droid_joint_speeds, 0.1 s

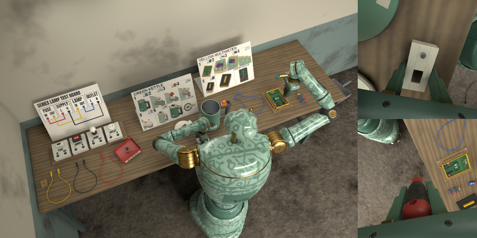R joints 168 69 -123 106 -125 156 -118, 351 -389 418, 0 0 -100, 100 -2 0, 32. L joints 54 31 -72 125 102 -130 -132, 335 101 18, -1 0 -100, -99 -14 1, 38. Torso joints 308. Base. Camera -588 352 1862, 52 -6 -85, -17 -99 -3

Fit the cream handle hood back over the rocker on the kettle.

[0.00, 0.00, 0.00, 0.00, 0.00, 0.00, 0.00, 1.00, 0.11, 0.02, -0.03, 0.06, 0.13, -0.03, 0.10, 1.00, 0.000, 0.000, 0.000, 0.00]
